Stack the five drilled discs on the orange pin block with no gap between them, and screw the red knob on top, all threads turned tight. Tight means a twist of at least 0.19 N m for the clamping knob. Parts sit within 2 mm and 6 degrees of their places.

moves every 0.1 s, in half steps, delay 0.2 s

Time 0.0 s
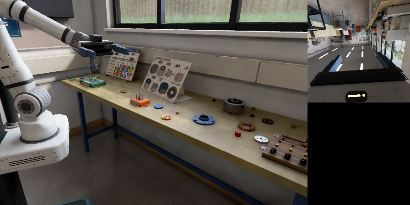C521 R465520407566508425575501566110e341480445

hold
R500504500
R500518500e500518500
R500536500e500536500
R500550500e502548500
R500554500e504546500
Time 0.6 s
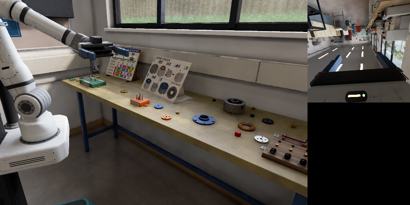C521 R465523407566508425575500566110e341480445

R500554500e504544500
R500548500e502544500
R500542500e498544500
R500538500e498546500
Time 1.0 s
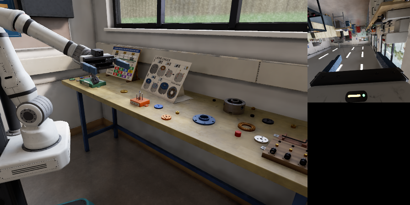C521 R465534407566508425575501566110e342490445

R500530500e492546499
Re494528501
hold
hold
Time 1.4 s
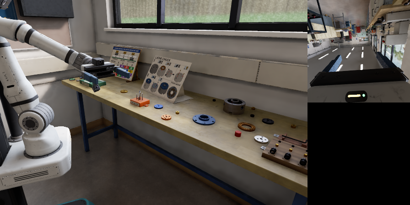C521 R465541407566508425575501566110e341499445

hold
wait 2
R502502500
R504506498502502502500
R508514497508506503500
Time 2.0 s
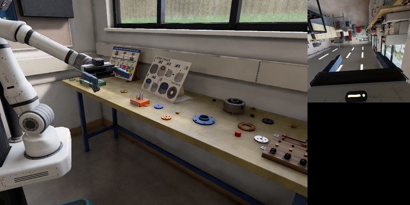C521 R465541407566508425575501566110e341500445

R514524497517510504500
R522540498525514507500
R528556501534518512500
R536572512544522515500
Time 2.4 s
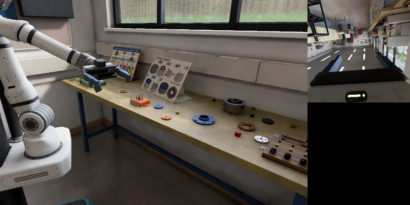C521 R466543406563513423577498563110e344499445

R541584524550524517500
R542594540552524519500
R544600554554522520464
R544600572558522520500
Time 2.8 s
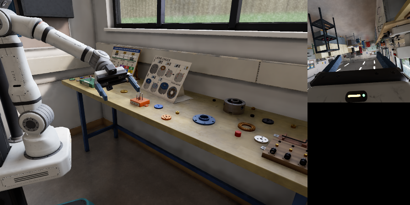C521 R473557408549540423586490550110e359497446

R545596584558520518500
R544590594556518518500
R543582600556516516500
R544576606554514514500
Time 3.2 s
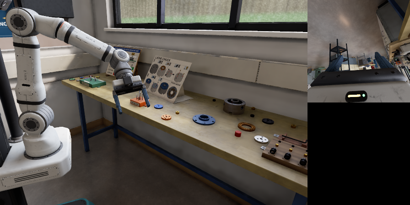C521 R482576422530573438594487531095e379497448

R546568610554514512500
R546562614552512513500
R547554616552512513500
R549546619551512511500
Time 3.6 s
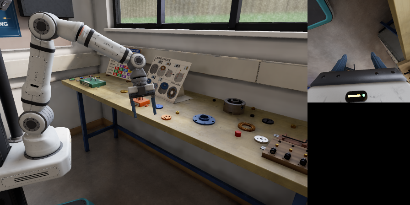C521 R490592443515593467598489516074e397501451

R551540621551512509500
R553534621551512507500
R553528619551510507500
R552522611549510505500
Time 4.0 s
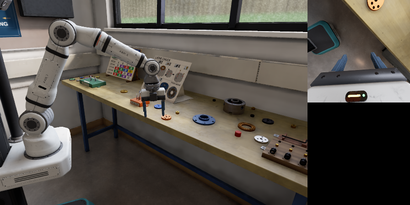C521 R500602467506600500600494504074e412507454

R551516599545510503500
R541508578534508502500
R530502557526506501500
R518500534516504500500
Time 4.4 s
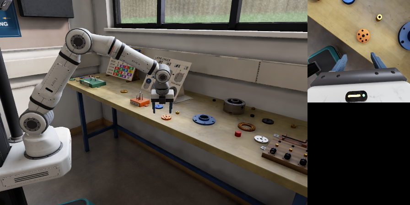C521 R511607489503595531600499495074e425515456

R508500517508502499500
hold
hold
hold
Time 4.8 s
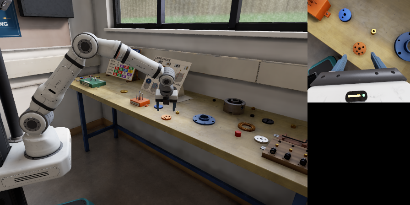C521 R515607498503590543600500492074e429518457

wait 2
R500506502
R503514506
R504534518
R507552527
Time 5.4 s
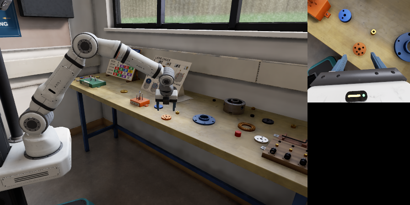C521 R515608498503590543600500492074e429518458

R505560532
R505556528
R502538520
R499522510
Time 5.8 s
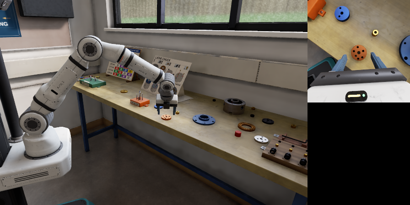C521 R516617503503590543600500492074e433522460

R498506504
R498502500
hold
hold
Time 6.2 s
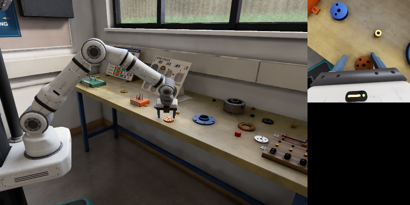C521 R516622505503590543600500492074e435524462

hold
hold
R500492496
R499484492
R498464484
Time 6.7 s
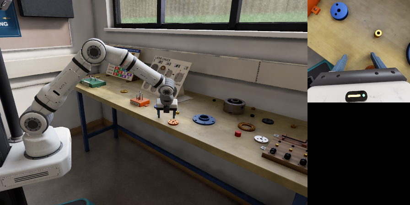C521 R516622505503590543600500492074e435524462

R498452478
R498456478
R499474486
R499488494
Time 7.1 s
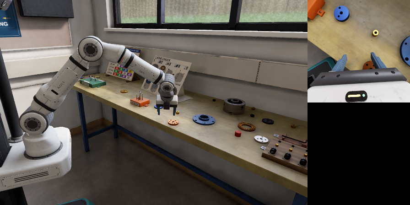C521 R516615502503590543600500492074e433521460

hold
hold
hold
hold
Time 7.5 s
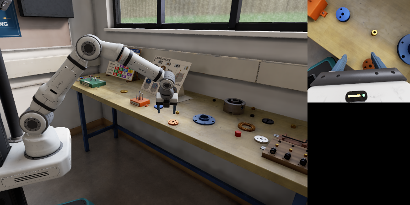C521 R516613501503590543600500492074e431520459

R502500498
R505498493500502500500
R512496479500508500500
R516492464500516500500
R522490447502526500500
R528490439502530500500
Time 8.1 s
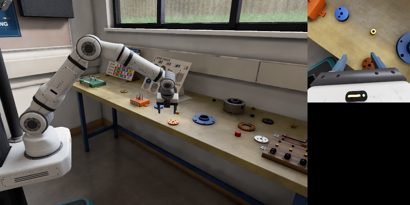C521 R517613499504590543600500490074e432520458

R526498445500526500500
R520506460500520500500
R510510481
R503508492500504500500
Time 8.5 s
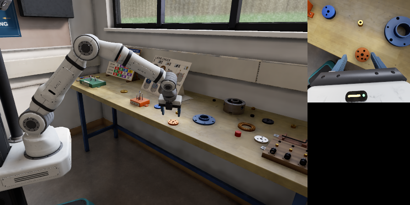C521 R522611488512590542596500473074e431519454

hold
hold
hold
hold
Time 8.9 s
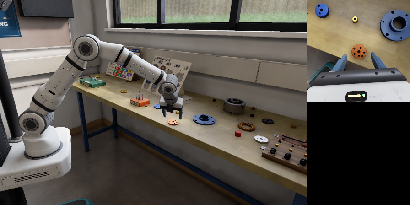C521 R524613485514590542595500468074e432520453

hold
R500502502
R502508504
R503522510500502500500
R506534515
R506538517
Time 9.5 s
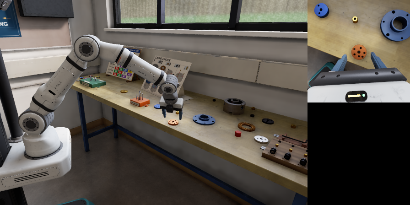C521 R524614486514590542595500468074e432520453

R506534515
R503524512
R501514508
hold
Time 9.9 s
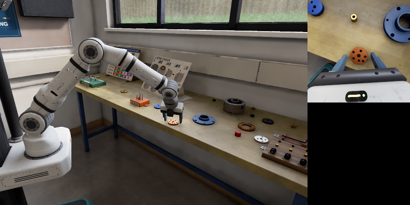C521 R525621489514590541594500467074e435523455

R500500500
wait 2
R500500498500500500473
hold
R500500500
hold
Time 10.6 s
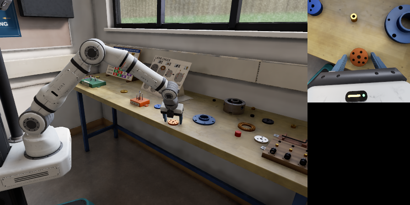C521 R525622490514590541594500467074e436524455

hold
hold
R500498500
R500494500
